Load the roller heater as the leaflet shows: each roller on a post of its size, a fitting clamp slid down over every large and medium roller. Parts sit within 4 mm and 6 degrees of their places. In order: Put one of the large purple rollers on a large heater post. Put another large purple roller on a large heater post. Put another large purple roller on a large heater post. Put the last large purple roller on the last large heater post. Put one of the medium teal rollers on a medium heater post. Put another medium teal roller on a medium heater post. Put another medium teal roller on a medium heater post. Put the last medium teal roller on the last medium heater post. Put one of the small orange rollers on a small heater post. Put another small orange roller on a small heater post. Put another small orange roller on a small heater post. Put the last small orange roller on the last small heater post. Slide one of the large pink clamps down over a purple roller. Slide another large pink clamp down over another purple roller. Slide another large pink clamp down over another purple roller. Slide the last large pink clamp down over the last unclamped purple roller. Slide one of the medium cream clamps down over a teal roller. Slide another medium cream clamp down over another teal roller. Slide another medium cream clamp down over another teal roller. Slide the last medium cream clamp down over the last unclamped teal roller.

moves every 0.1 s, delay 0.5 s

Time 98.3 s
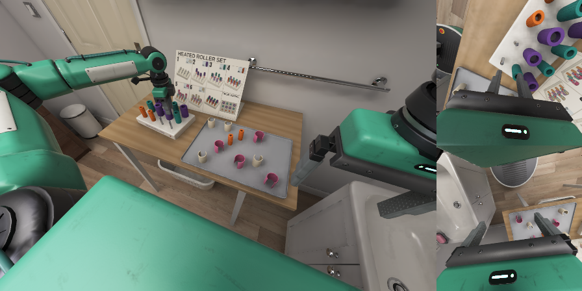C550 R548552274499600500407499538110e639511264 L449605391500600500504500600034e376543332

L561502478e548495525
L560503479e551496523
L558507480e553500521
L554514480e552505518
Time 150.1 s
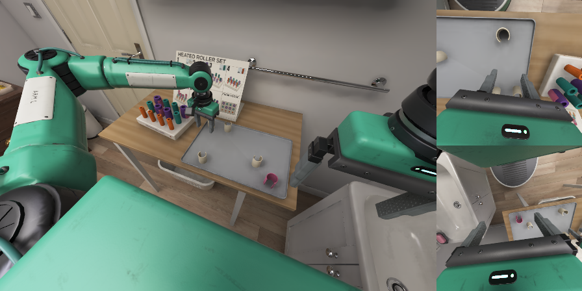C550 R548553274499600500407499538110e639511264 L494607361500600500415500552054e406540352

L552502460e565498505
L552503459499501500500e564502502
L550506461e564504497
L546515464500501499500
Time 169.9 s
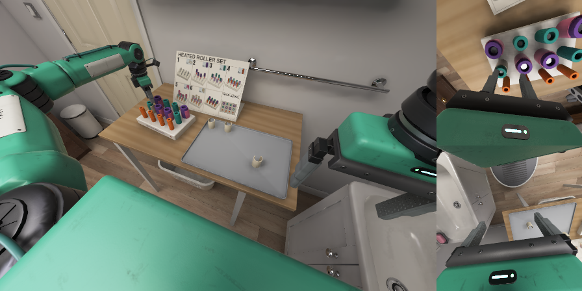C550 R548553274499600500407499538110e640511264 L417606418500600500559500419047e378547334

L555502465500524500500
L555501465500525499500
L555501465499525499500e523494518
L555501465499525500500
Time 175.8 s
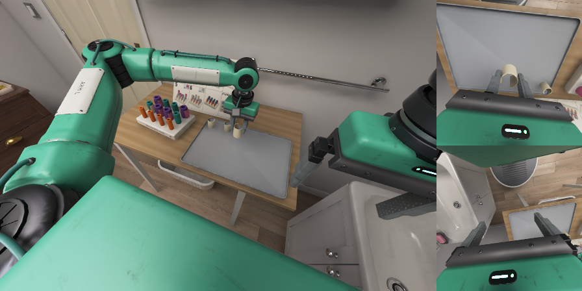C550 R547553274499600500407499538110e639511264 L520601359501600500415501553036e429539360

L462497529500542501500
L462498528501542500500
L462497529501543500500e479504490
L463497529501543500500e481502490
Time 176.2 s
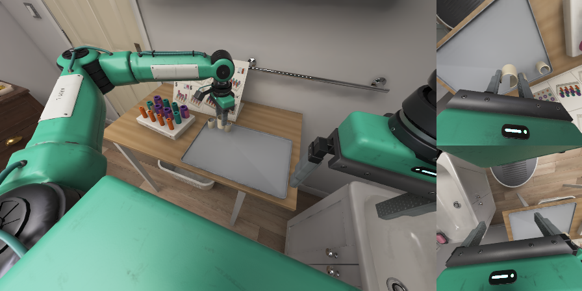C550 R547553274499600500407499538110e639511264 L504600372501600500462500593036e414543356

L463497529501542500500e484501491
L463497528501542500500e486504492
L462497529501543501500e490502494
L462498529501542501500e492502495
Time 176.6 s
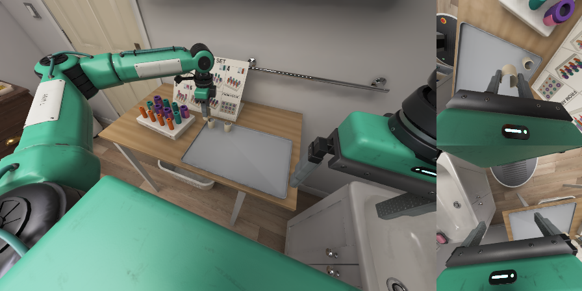C550 R548553274499600500407499538110e639511264 L485600387500600500532500595036e400545350

L463497529501540500500e492503495
L463498528501538500500e494501496
L463501528500532500500
L465504527500525500500
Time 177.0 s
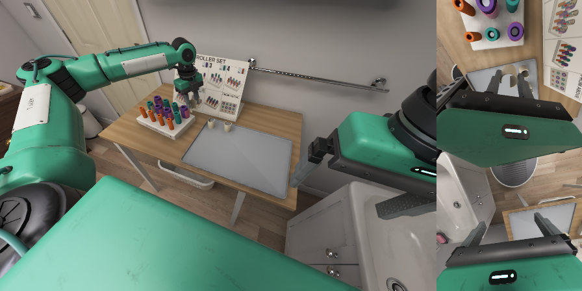C550 R548553274499600500407499538110e639511264 L471599398501600500577500564036e394546347

L473508521501517500500
L483511512501510501500
L493507505501505501500
hold
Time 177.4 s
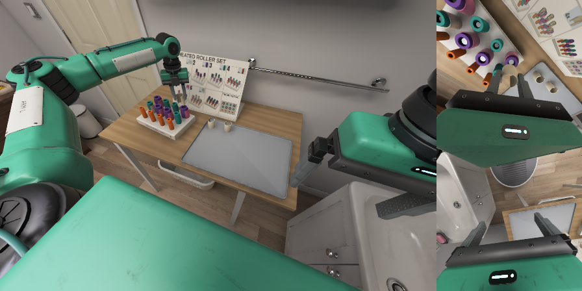C550 R548553274499600500407499538110e639511264 L454599411500600500599500512036e390546344

hold
L500498498
hold
hold
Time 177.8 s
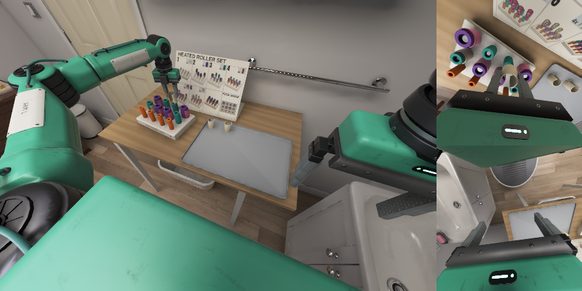C550 R548553274499600500407499538110e639511264 L444603419500600499599500490036e389548343

L502498498
hold
hold
hold
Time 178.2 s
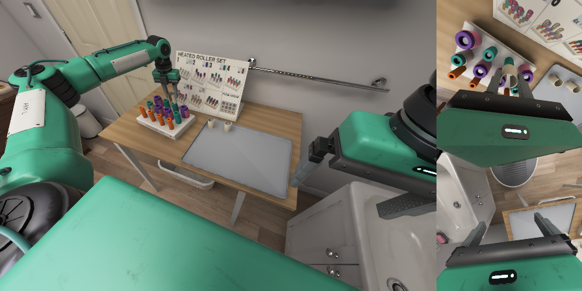C550 R548553274499600500407499538110e639511264 L444603419500600500599500489036e389548344

L500501500
L499504501
L499505501
L500504500
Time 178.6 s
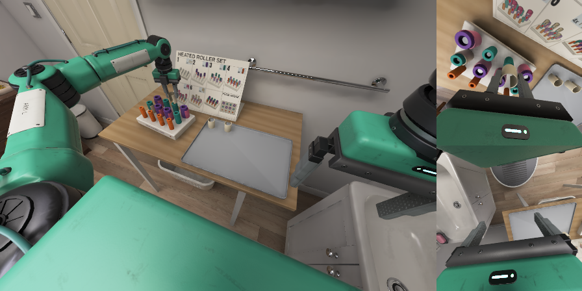C550 R548553274499600500407499538110e639511264 L444603419500600500599500489036e389548344

L501505499
L501509498
L501516498
L500521499
L500524499e503506502
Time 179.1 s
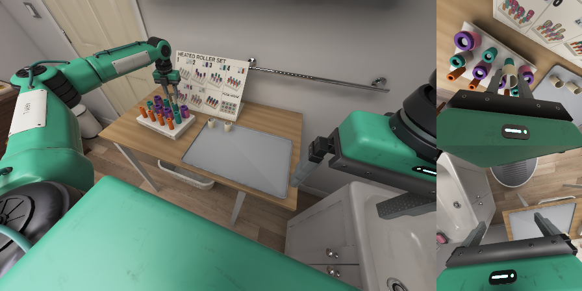C550 R548553274499600500407499538110e639511264 L444605420500600500599500489036e390549344

L501523499
L501519499
L501513499
L500506498
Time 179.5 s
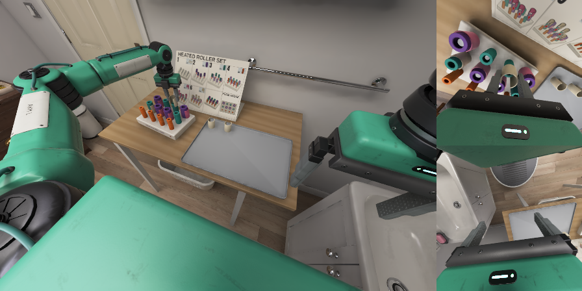C550 R548553274499600500407499538110e639511264 L444611419500600500599500489036e390552344

hold
hold
L500499499
hold
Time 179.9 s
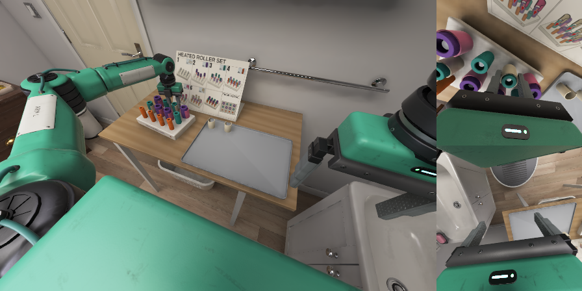C550 R548553274499600500407499538110e639511264 L444620420500600500599500489036e390554344

hold
hold
hold
hold
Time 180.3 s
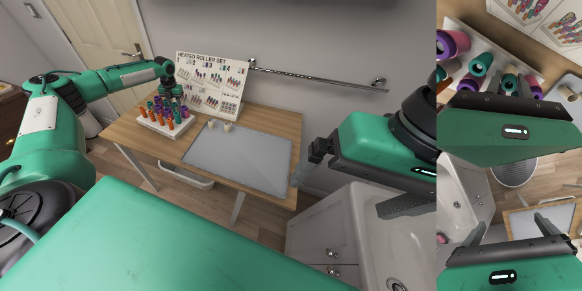C550 R548553274499600500407499538110e639511264 L444621420500600500599500489036e390554344

hold
hold
L500499499500500500511
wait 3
L501496498
L501490498
L501483498
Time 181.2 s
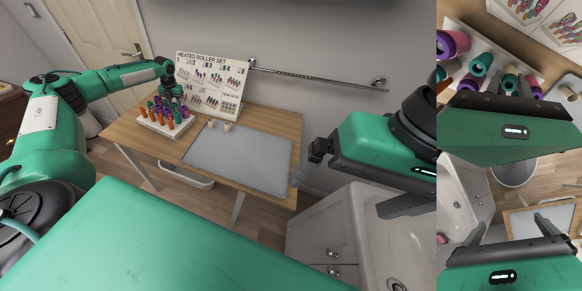C550 R548553274499600500407499538110e639511264 L443621420500600500599500489047e390554344

L501474498
L504469497
L520469491
L538475485500501500500e514490509
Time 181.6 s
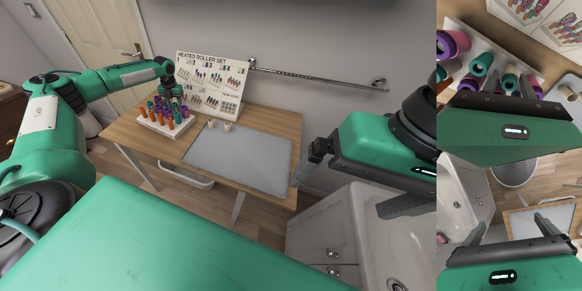C550 R548553274499600500407499538110e639511264 L444621420500600500599500489047e390554344

L552486481500502500500e521491513
L558496478500503500500
L559502477500503500500
L559503477500503500500
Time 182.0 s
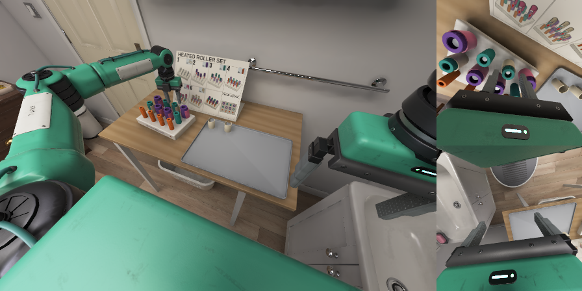C550 R548553274499600500407499538110e639511264 L445610419500600500599500489047e390551344

L559503477500503500500
L560503477500503500500e539499517
L559506477500503500500e539500515
L558509478500503500500e542503514
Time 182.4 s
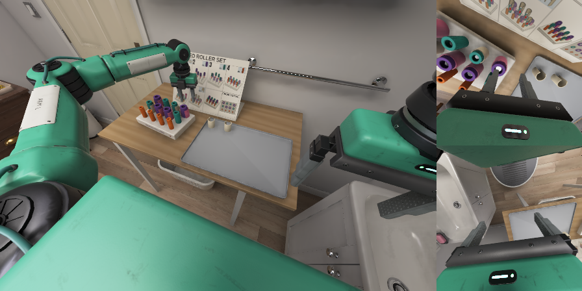C550 R548552274499600500407499538110e639511264 L470605410500600500599500485047e399548350

L552519480500503499500e540510512
L543525483500503499500e535513509
L525526489e522512505
L510521495500502500500
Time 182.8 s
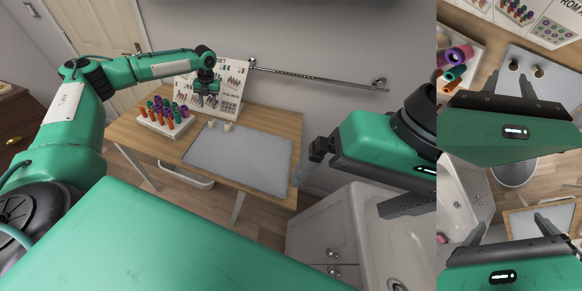C550 R547553274499600500407499538110e639511264 L493607402500600500598500481047e410549355

L502511499
hold
L499499499
hold
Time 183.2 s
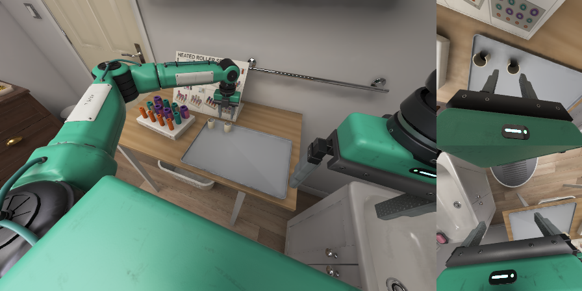C550 R547553274499600500407499538110e639511264 L513617394500600500597500477047e426552360

L499501499
L500510500
L500518501
L500521500
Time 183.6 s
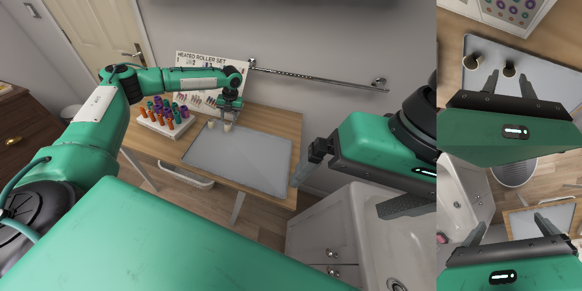C550 R547553274499600500407499538110e639511264 L515621394500600500597500476047e429554361

L500517500
L500509499
hold
hold
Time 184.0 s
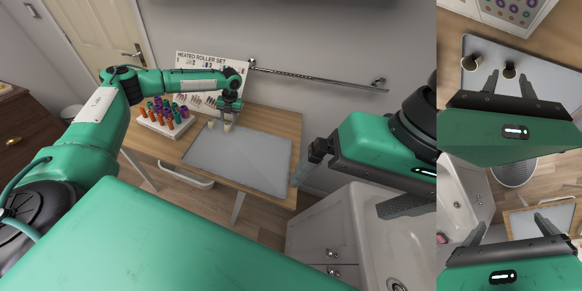C550 R547553274499600500407499538110e639511264 L515624394500600499597500476047e429555361

hold
L500499500500499500485
hold
L500499499
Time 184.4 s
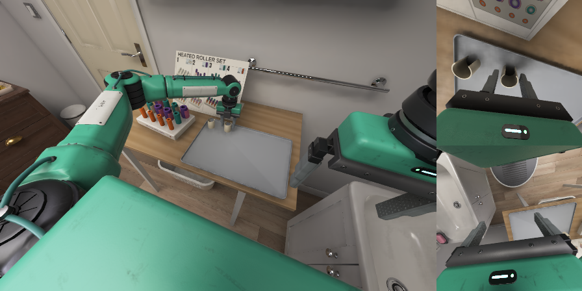C550 R547553274499600500407499538110e639511264 L515630394500600499597500476047e430559360

hold
L500497498
L500488499501500500495
L500477499
L499467499e500483501
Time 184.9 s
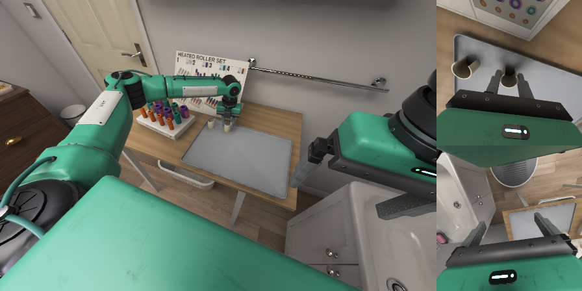C550 R547553274499600500407499538110e639511264 L515630395500600499597500477036e430559361

L498461499
L495458500499497500500
L490461502499492500500
L481468506500484500500
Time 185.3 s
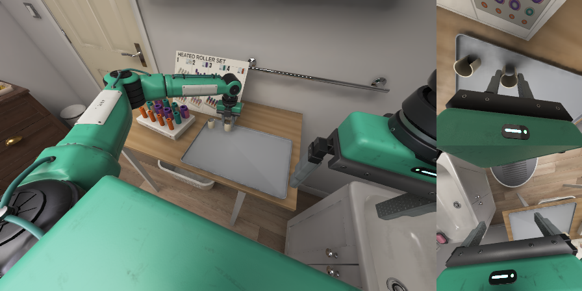C550 R547553274499600500407499538110e639511264 L515627395500600500597500477036e429558360

L473474509500476500500
L467483512500469500500e479490494
L464490513500464500500
L463494513500462500500
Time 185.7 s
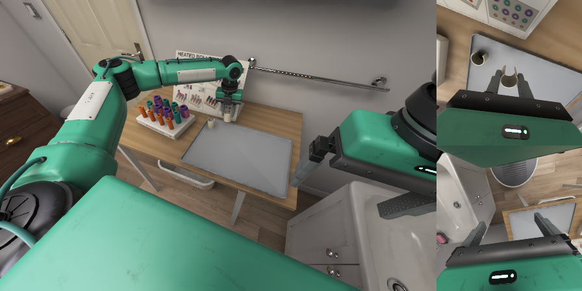C550 R547552274499600500407499538110e639511264 L513610395500600500598500480036e428550360

L463497513500461500500
L463497514500460500500
L462498514500460500500e482498493
L462497513500461501500
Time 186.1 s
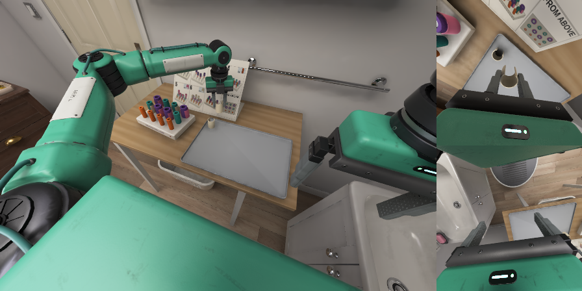C550 R547553274499600500407499538110e639511264 L501601400500600500598500519036e420546358

L463497513500460501500
L463497513500460500500
L463497513500460500500e485499492
L463497513500461500500e486498492
